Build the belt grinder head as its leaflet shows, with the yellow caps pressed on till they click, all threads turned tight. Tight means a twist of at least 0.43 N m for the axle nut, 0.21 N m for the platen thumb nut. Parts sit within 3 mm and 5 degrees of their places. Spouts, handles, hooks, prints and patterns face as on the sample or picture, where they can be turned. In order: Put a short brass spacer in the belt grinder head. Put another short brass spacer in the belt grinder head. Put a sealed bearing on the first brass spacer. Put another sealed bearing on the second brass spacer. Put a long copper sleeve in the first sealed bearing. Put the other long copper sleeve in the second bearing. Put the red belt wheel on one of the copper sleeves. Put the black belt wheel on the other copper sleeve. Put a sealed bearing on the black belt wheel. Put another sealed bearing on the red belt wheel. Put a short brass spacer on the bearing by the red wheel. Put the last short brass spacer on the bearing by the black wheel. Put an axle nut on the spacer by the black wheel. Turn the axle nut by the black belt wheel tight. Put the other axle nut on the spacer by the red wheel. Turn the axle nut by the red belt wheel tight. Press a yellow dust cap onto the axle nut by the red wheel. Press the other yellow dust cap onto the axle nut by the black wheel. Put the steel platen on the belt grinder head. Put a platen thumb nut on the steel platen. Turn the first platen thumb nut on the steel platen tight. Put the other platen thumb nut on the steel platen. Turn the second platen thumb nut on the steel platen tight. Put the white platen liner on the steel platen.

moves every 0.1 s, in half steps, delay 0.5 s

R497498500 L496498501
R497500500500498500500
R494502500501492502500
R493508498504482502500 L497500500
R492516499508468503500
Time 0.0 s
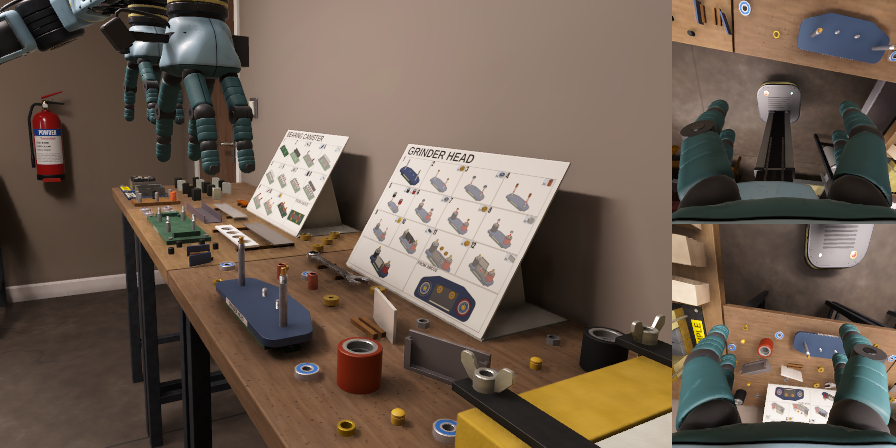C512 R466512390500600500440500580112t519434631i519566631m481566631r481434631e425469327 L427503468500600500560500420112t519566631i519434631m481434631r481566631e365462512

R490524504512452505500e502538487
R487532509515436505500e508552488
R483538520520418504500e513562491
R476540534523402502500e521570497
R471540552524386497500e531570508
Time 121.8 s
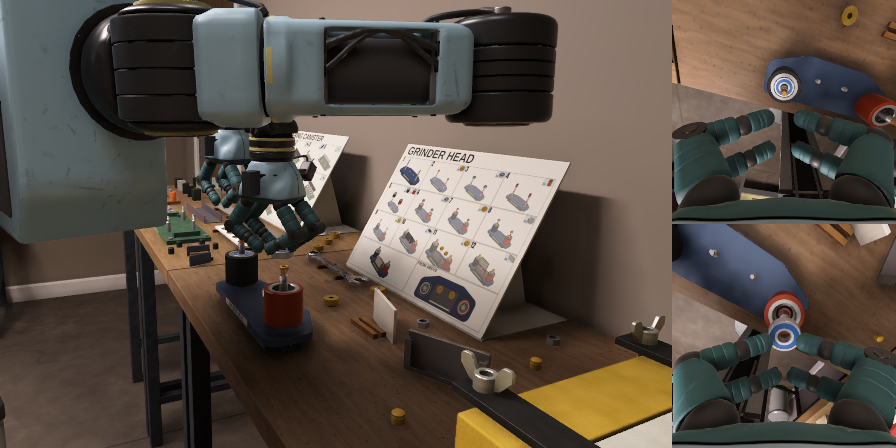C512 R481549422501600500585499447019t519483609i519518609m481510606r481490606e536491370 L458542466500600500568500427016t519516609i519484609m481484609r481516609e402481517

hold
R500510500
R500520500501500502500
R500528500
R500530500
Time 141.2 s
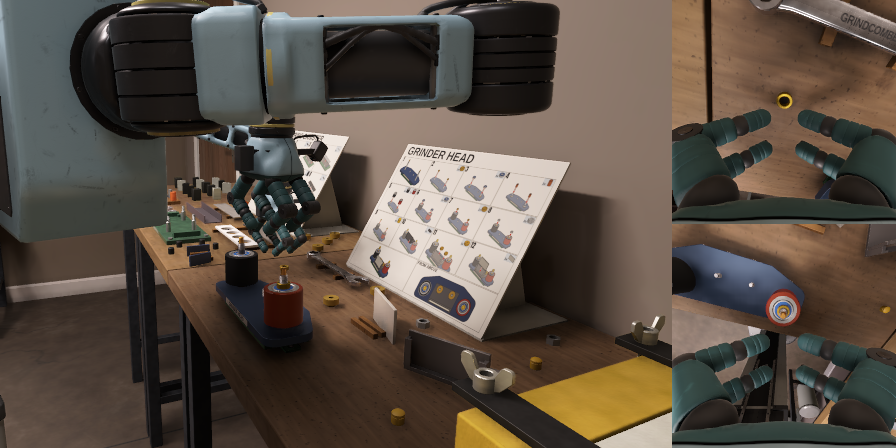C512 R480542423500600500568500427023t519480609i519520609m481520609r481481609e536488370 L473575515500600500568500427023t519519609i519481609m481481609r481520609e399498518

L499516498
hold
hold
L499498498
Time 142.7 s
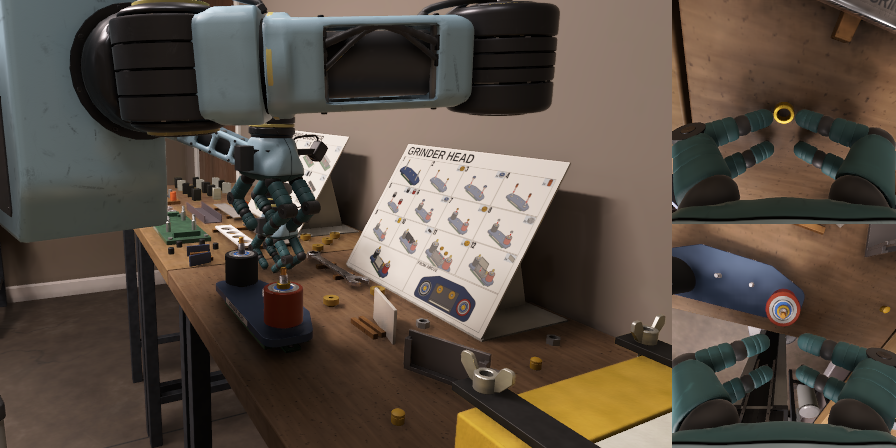C512 R480542423500600500568500427023t519480609i519520609m481520609r481481609e536488370 L473584514500600500568500427015t519515609i519485609m481484609r481516609e401500517

Lm500505500r500495500
Lt500499499i500501499m500501499r500500499
Lt500497499i500503498m500502498r500498498
Li500504498m500502497r500498497
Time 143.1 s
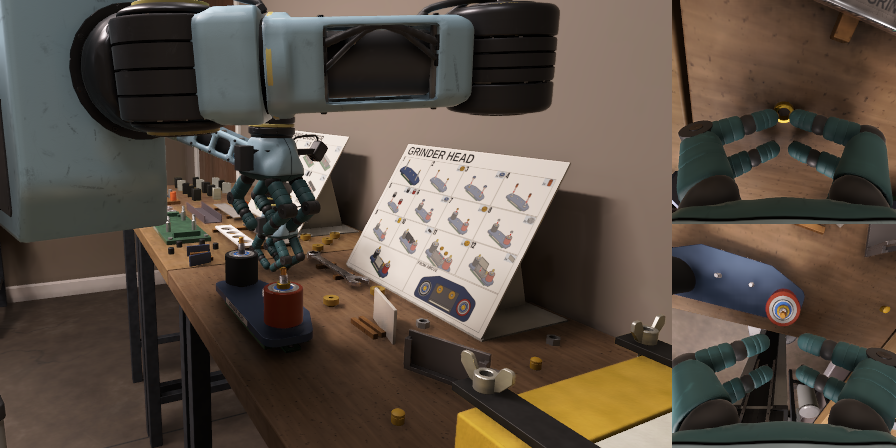C512 R480542423500600500568500427023t519480609i519520609m481520609r481481609e536488370 L473584514500600500568500427009t519512610i519487610m481489609r481511609e401500517

Lt500497498i500505497m500503497r500497497
Lt500496498i500506497m500504497r500496497
Li500507496
L499494498t500496497m500504497r500496497
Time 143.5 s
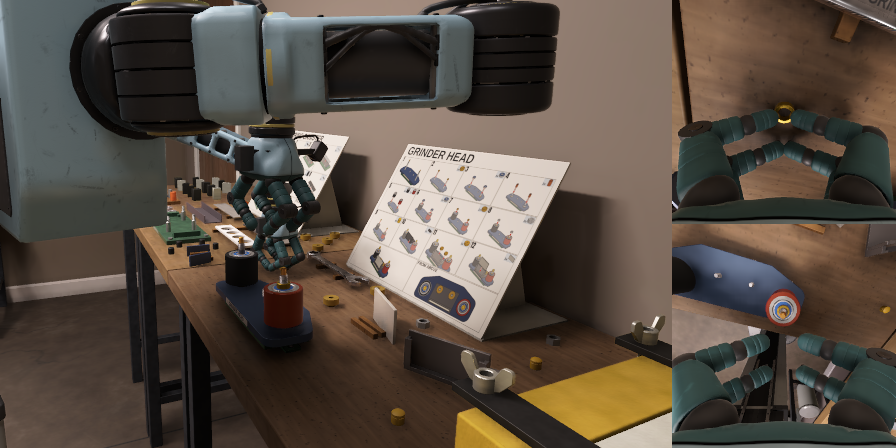C512 R480542423500600500568500427023t519480609i519520609m481520609r481481609e536488370 L473584514500600500568500427009t519513609i519488609m481493609r481508609e401500517

L499488498
L499480498
L499470496
L495450488
L492430478
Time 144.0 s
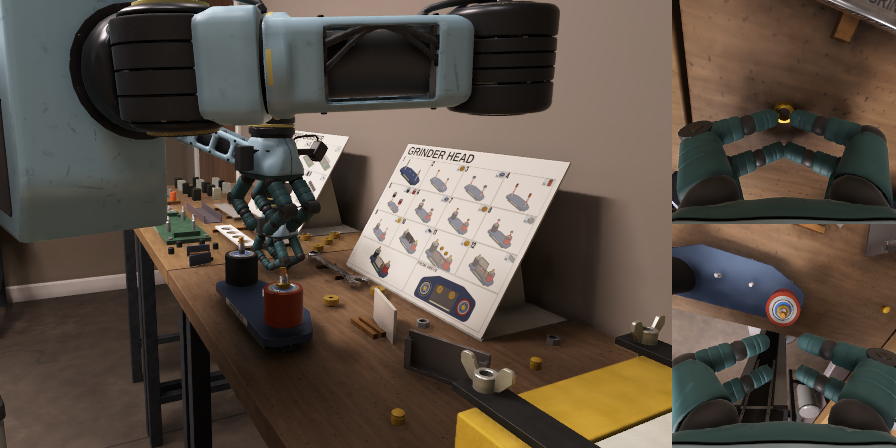C512 R480542423500600500568500427023t519480609i519520609m481520609r481481609e536488370 L472584514500600500568500427009t519512609i519488609m481494608r481506607e401500517

L486412456
L480402438
L476398423
L473398414
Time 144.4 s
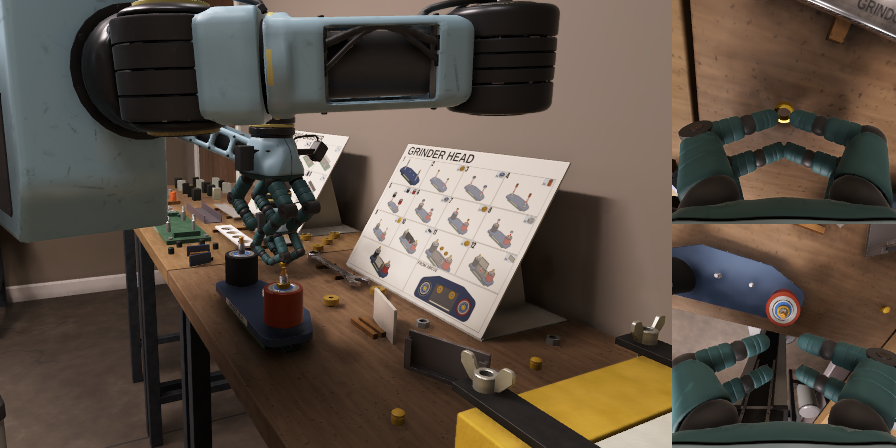C512 R480542423500600500568500427023t519480609i519520609m481520609r481481609e536488370 L472579514500600500568500427009t519512608i519487609m481494607r481506607e400499518

L471404406e492458499
L469414400
L465430390
L463448381t500496498i500508495
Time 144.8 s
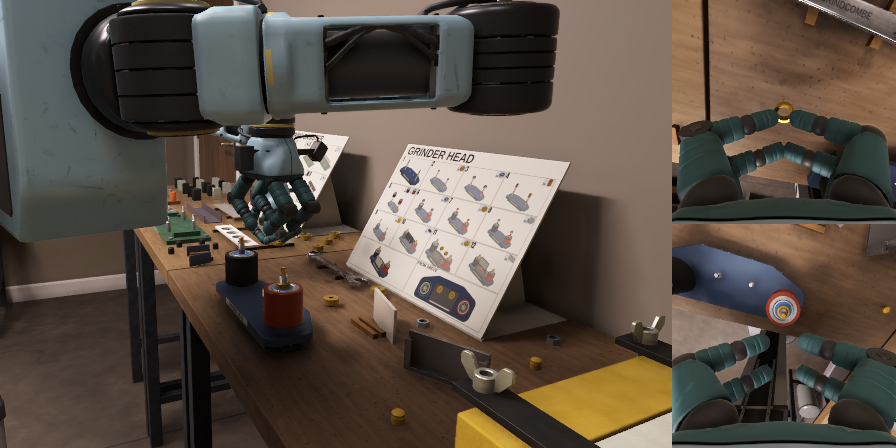C512 R480542423500600500568500427023t519480609i519520609m481520609r481481609e536488370 L470564506501600501568500427009t519512608i519487609m481494607r481506607e396493519

L462472377
L463492378
L469510400
L477522427
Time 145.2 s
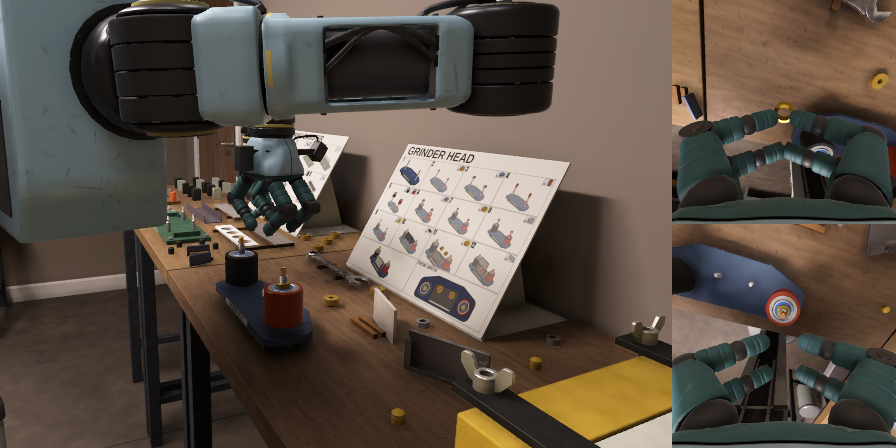C512 R480542423500600500568500427023t519480609i519520609m481520609r481481609e536488370 L465550490501600501568500427009t519512608i519487609m481494607r481506607e394487518

L487520458
L493512480
hold
hold
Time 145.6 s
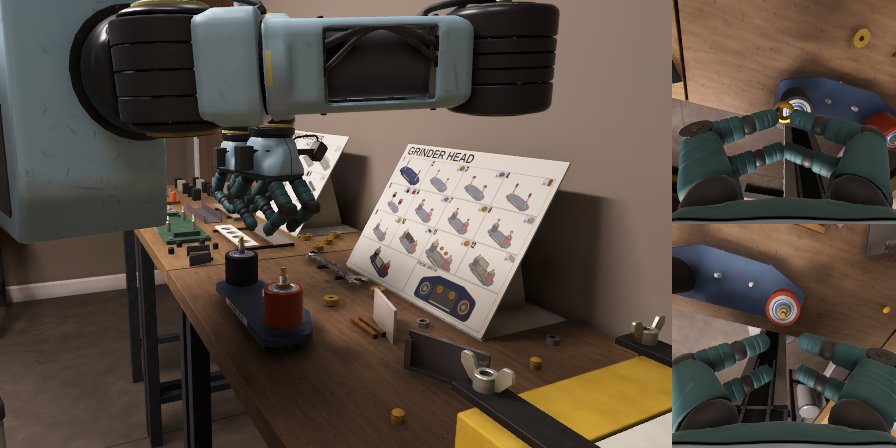C512 R480542423500600500568500427023t519480609i519520609m481520609r481481609e536488370 L460547471501600501568500427009t519512609i519488609m481494607r481506607e400485518

hold
hold
L499512498
L500522497499500498500e504506499
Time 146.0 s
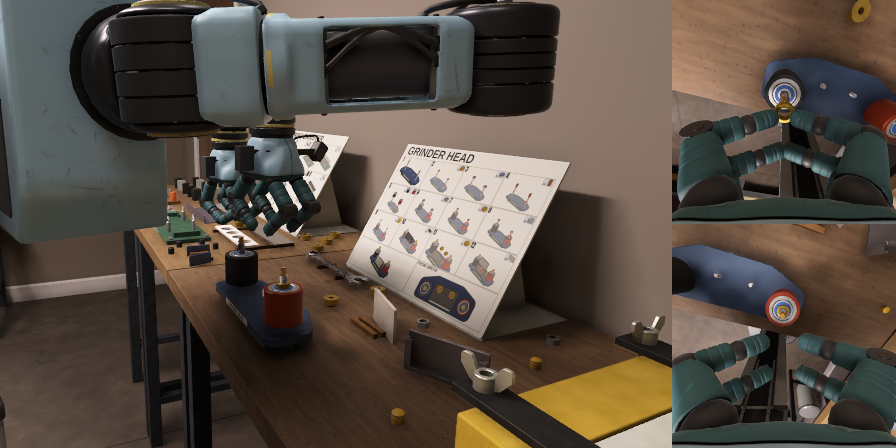C512 R480542423500600500568500427023t519480609i519520609m481520609r481481609e536488370 L458550466500600500568500427009t519512609i519488609m481494607r481506607e402486517

L500530497e501506502
L500530500
L499528498
L499526498
L499526498
L499526498
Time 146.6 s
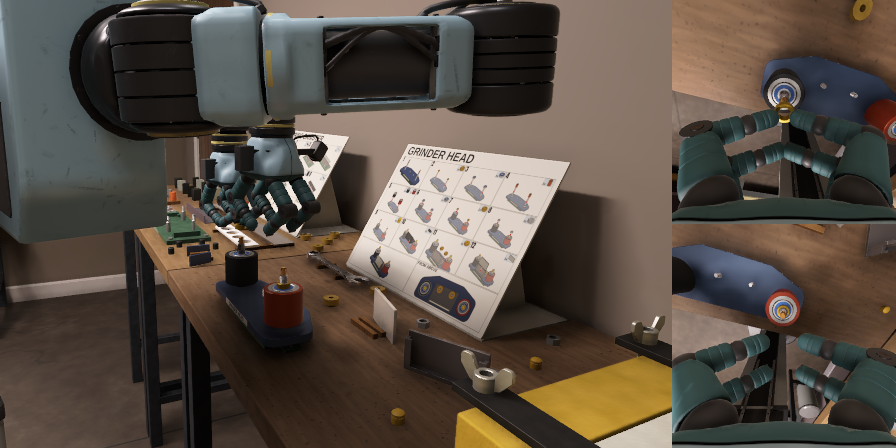C512 R480542423500600500568500427023t519480609i519520609m481520609r481481609e536488370 L459552466500600500568500427009t519512609i519488609m481494607r481506607e403486517

L499526498
L499524498
L499516498
hold
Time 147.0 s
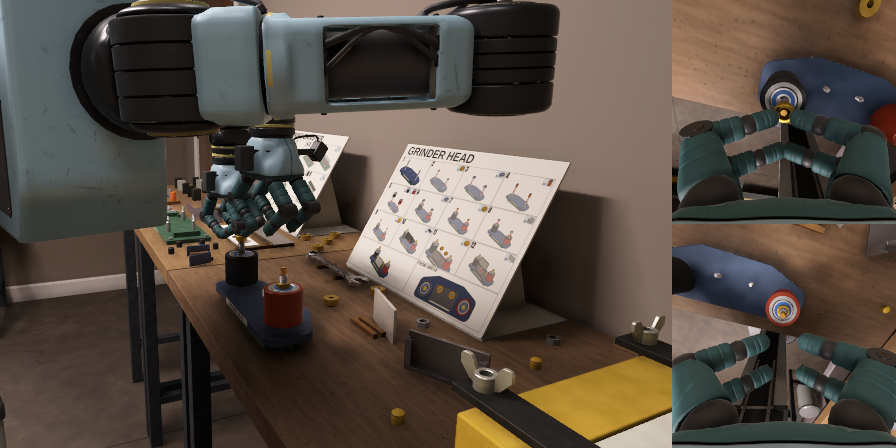C512 R480542423500600500568500427023t519480609i519520609m481520609r481481609e536488370 L459557466501600500568499427009t519512609i519488609m481494607r481506607e403488517

hold
hold
hold
Rt500495507i500505507m500505507r500495507
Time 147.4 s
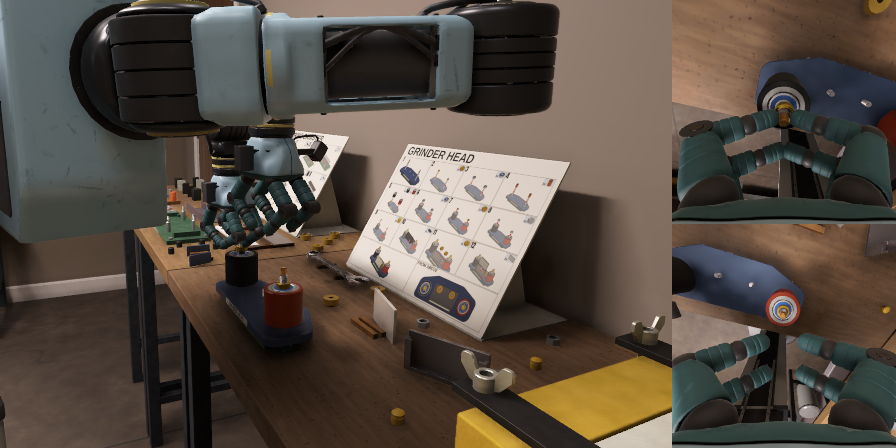C512 R480542423500600500568500427023t519480609i519520609m481520609r481481609e536488370 L459561466501600500568499427009t519512609i519488609m481494607r481506607e404490517

Rt500482518i500519518m500519518r500480518
Rt500466522i500536522m500536522r500464522
Rt500461515i500537516m500537516r500463516
Rt500473506i500531507m500531507r500469507
Rt500485500
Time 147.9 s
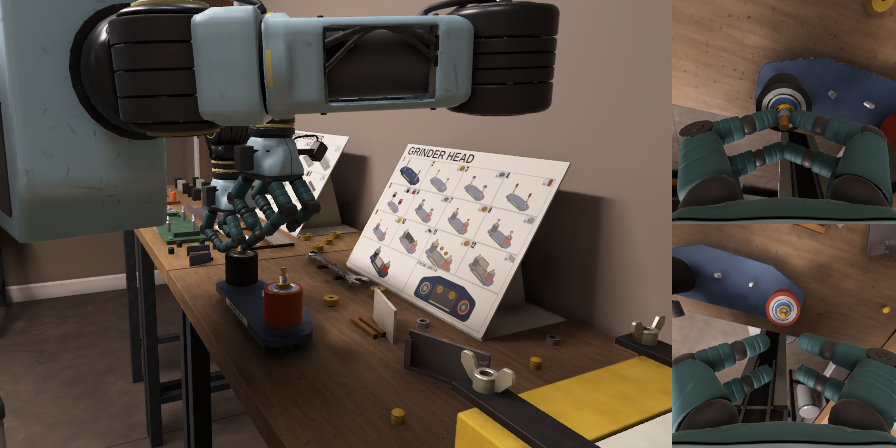C512 R480542423500600500568500427025t519479610i519520610m481520610r481480610e536488370 L459561466501600500568499427009t519512609i519488609m481494607r481506607e404490517

Ri500508499
Ri500503499r500497499 Lm500503497r500497497
Rt500505500i500495500m500495500r500505500 Lt500497498i500506496m500502498r500498498
R503498497500498500500t500512500i500489500m500488500r500512500 Lt500499500i500502499m500500499r500500499
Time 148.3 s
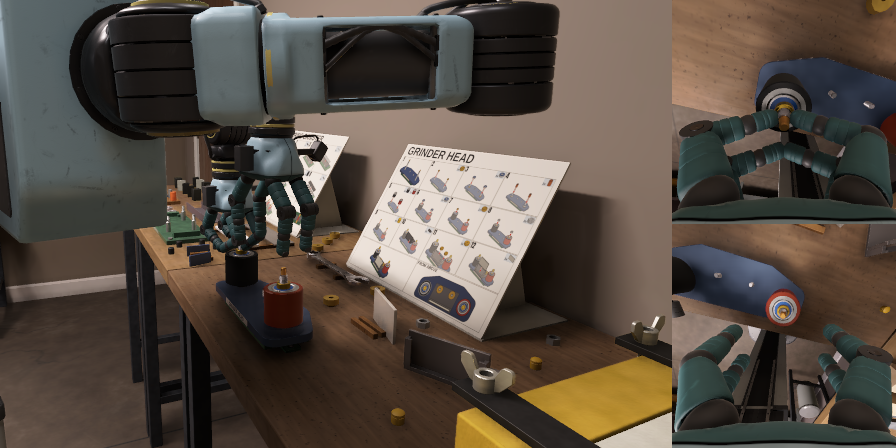C512 R480542423500600500568500427102t519439632i519558632m481557632r481443632e536488370 L459561466501600500568499427009t519512609i519488609m481494607r481506607e404490517

R509498498500494500500i500488500 Lt500501500i500499500m500498500r500502500
R517498496500488500500t500510499i500490499m500490499r500510499 Lt500504500i500496500m500495500r500505500
R527500495500480500500t500510499i500490499m500490499r500510499 L499496498t500506500i500494500m500494500r500506500
R536500493500474500500t500511500i500489500m500490500r500510500 L499484498t500508500i500491500m500488501r500511501
R544500493502468499500t500512500i500488500m500489500r500511500 L498466501t500504500i500495500r500510502
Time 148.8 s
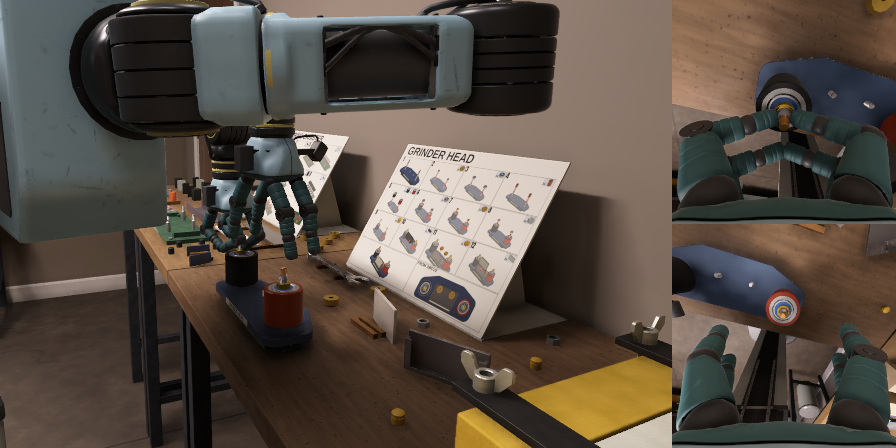C512 R480542423500600500568500427110t519437632i519563632m481563632r481437632e536488370 L459561466501600500568499427009t519513609i519488609m481494607r481506607e404490517

R549500492502462499500t500512500i500488500m500488500r500512500 L497436508
R553500491500460497500t500512500i500488500m500489500r500511500 L494414524m500496501
R554500492499458498500t500512500i500488500m500489500r500511500 L489412555m500499501r500501501
R556500494499460498500t500512500i500488500m500488500r500512500 L483426587
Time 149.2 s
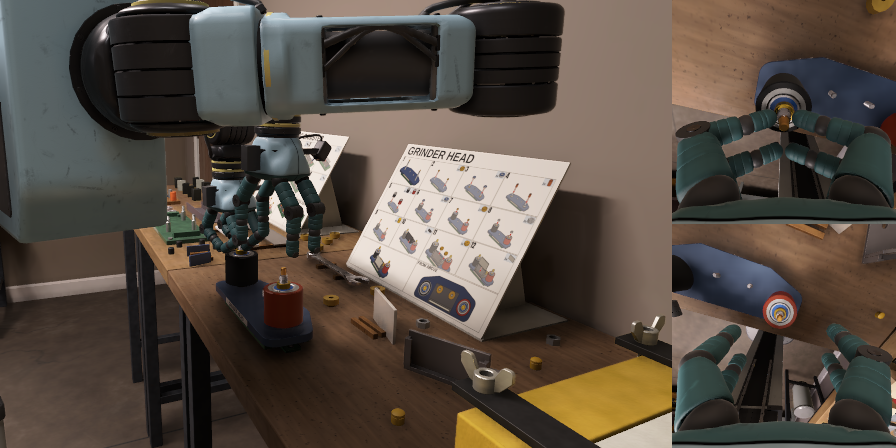C512 R483542422499600500573500432083t519451631i519550631m481550631r481450631e536489366 L459561466501600500568499427017t519517609i519484609m481489607r481511607e404490517

R556500497500460500500t500511500i500488500m500488500r500512500e496500461 L479442611
R554502498500460500500t500505500i500495500m500489500r500511500e495496464 L476452622
R555504500502458499500t500504500i500494500m500494500r500506500e495502470 L476454624
R555506502500458497500t500503499i500495499m500495499r500505499e497506479 L474456626
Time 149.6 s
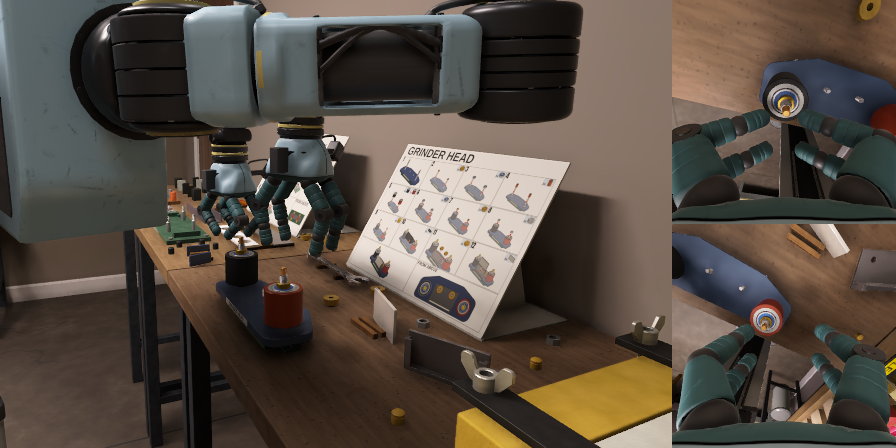C512 R492542421500600500586500449055t519465631i519537631m481537631r481462631e536490358 L458551468501600500568499427024t519520609i519480609m481481608r481520609e399485518

R554508504500458497500t500512497i500483495m500485495r500515495e497506487 L476456624501500502500
R553512507499458498500t500501500i500498500m500499500r500502500 L477460620
R553514509500458500500t500498501 L480466602
R553514512500460500500m500506502r500494502 L485474577
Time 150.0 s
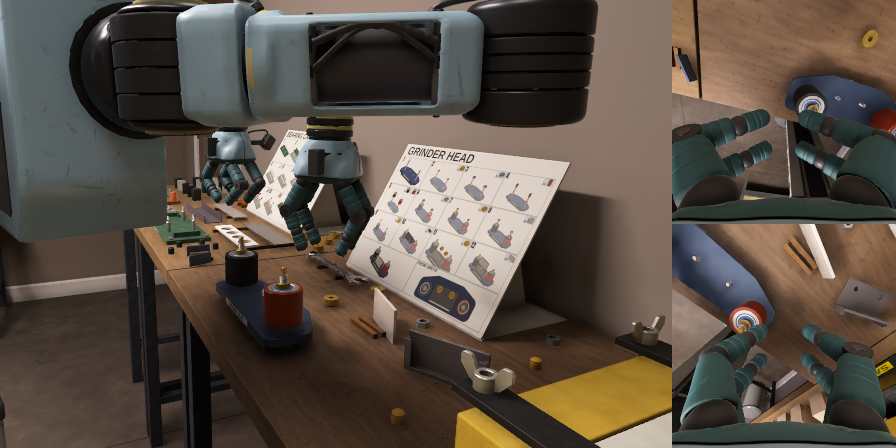C512 R501542421499600500595501470033t519477631i519526631m481525632r481475631e535490352 L455541486501600499568498427024t519520609i519480609m481480609r481520609e384484518

R552516514502460499500 L490484546
R548518516502460499500
R548522519502458499500
R547524523502458499500
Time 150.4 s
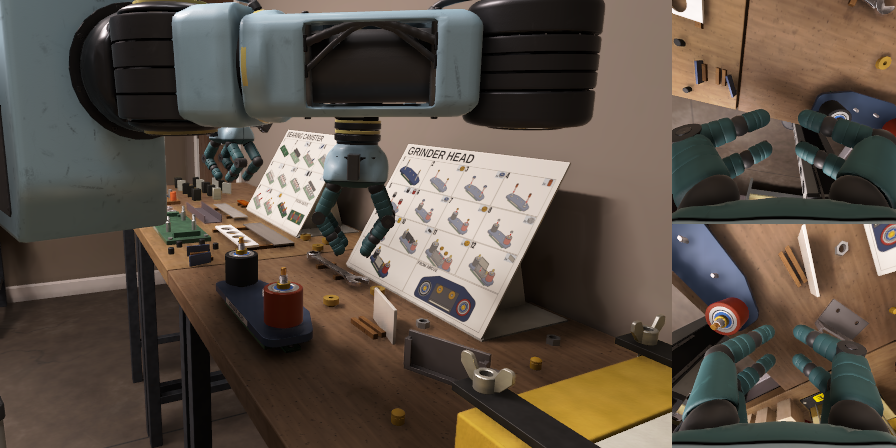C512 R510544422500600500600500493018t519483630i519517630m481517630r481483630e535491350 L452534506501600499568498427024t519520609i519480609m481481609r481520609e375485517

R546528526500458497500
R545530530500458497500
R544532533502458499500
R544534536500460500500
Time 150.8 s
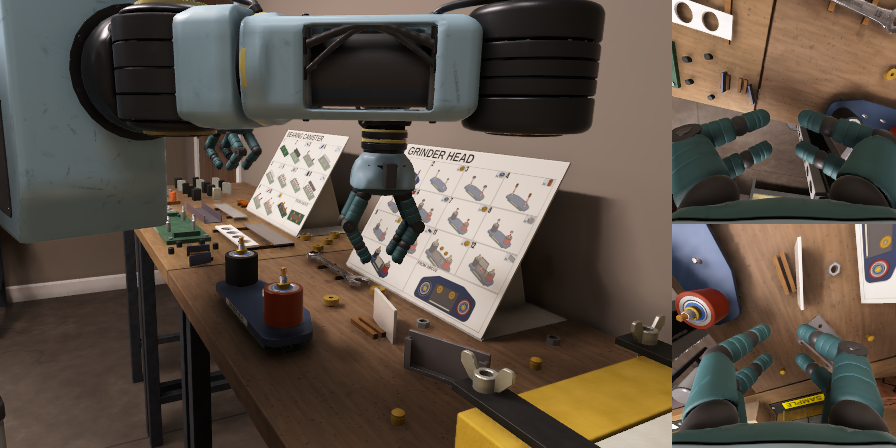C512 R519547425500600500599500516027t519479631i519522631m481522631r481478631e535492350 L450532514501600499568499427024t519520609i519480609m481481609r481520609e374485517

R543536537500460500500
R541538538502460499500
R540540537502460499500
R539542535502462499500
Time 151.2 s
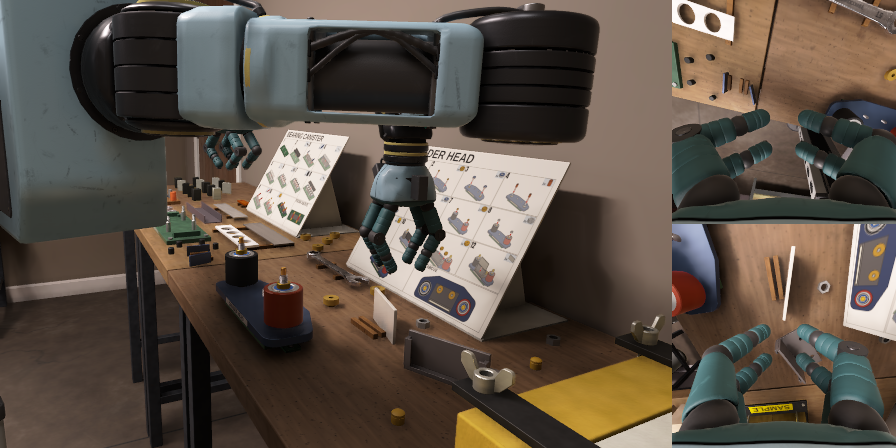C512 R527551430500600500592500539027t519479631i519522631m481522631r481478631e536494354 L450532514501600500568499427024t519520609i519480609m481481609r481520609e374485517

R536544532502464499500
R531544529502468499500
R524542522502474499500e498510531
R517538517502482499500
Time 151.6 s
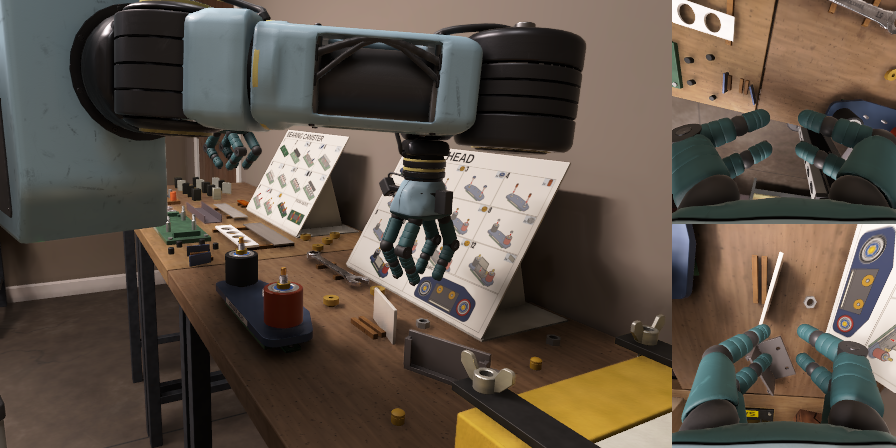C512 R534558436500600500581500559027t519479631i519522631m481522631r481478631e536497360 L450532514501600500568499427024t519520609i519480609m481481609r481520609e374485517

R511530509
R504522505502494499500
R500512500
hold
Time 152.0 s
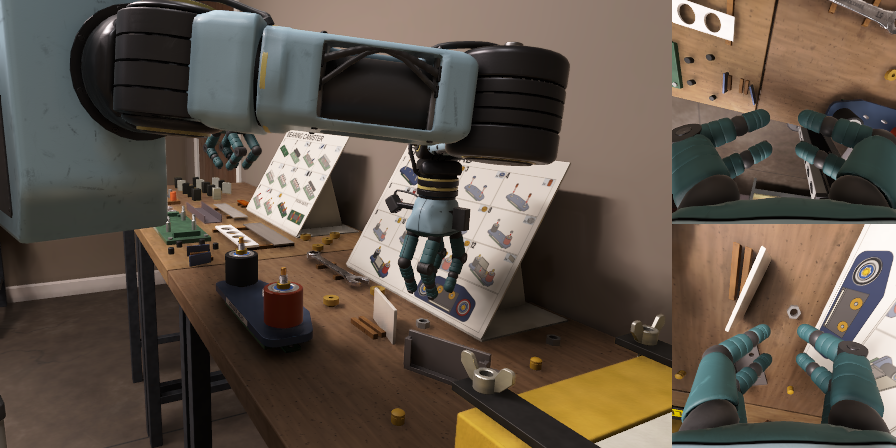C512 R540565441500600500567500574027t519479631i519522631m481522631r481478631e536499366 L450532514501600500568499427024t519520609i519480609m481481609r481520609e374485517

hold
hold
R499516498
R499532498
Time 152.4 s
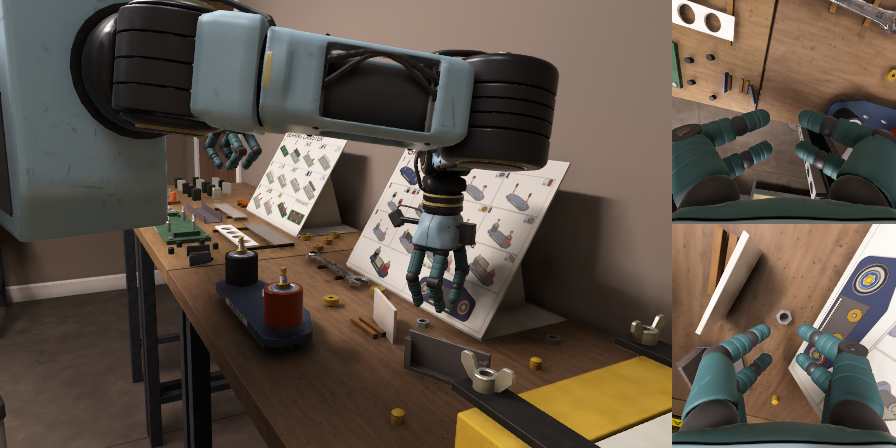C512 R542570443500600500562500578027t519479631i519522631m481522631r481478631e536500368 L450532514501600500568499427024t519520609i519480609m481481609r481520609e373484517

R499542498
R499544498
R497536500
R499528498
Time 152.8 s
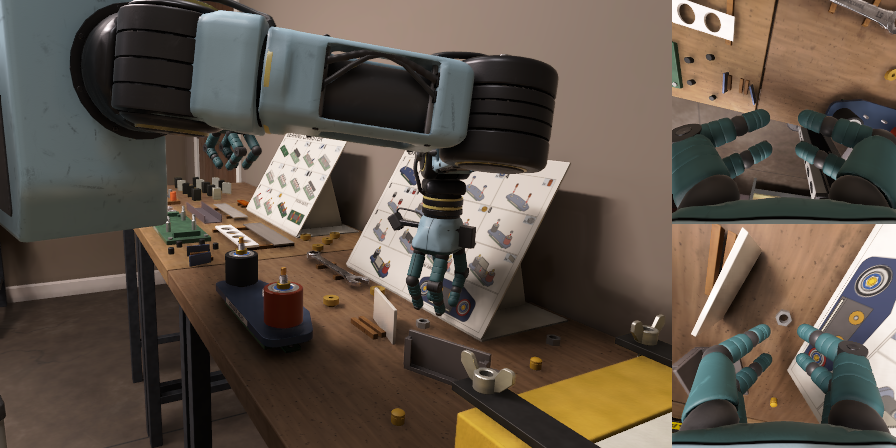C512 R542571443500600501562499579027t519479631i519522631m481522631r481478631e535501368 L450532514501600500568499427024t519520609i519480609m481481609r481520609e374484517

R499516498
hold
hold
R499504498t500499500
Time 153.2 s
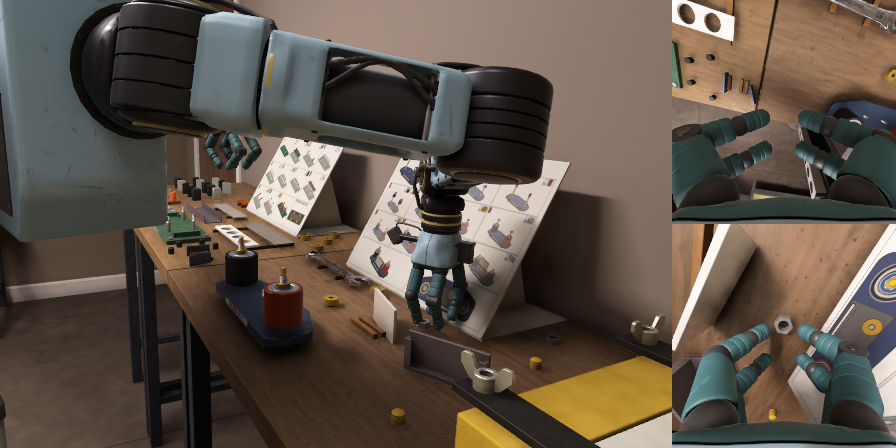C512 R542578444500600500562500579027t519479631i519522631m481522631r481478631e535504369 L450532514501600500568499427024t519520609i519480609m481481609r481520609e374484517

hold
hold
Rt500504500i500495500m500495500r500505500
hold
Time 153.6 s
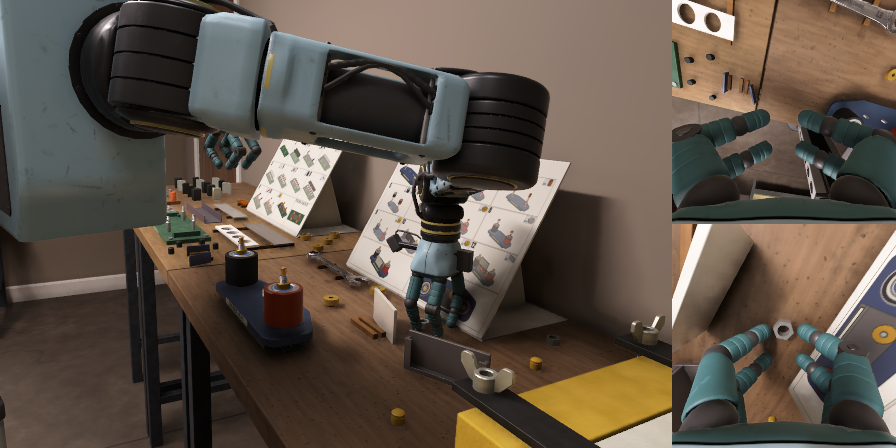C512 R542580444500600501562499579027t519479631i519522631m481522631r481478631e535504369 L450532514501600500568499427024t519520609i519480609m481481609r481520609e374484517

Rt500505500m500495500
Rt500505500i500495500m500495500r500505500
Rt500505500i500495500m500495500r500505500
Rt500505500i500495500m500495500r500505500
Rt500499500i500499500m500495500r500505500
Rt500499500m500496500r500505500
Rt500506497i500490496m500493497r500507497
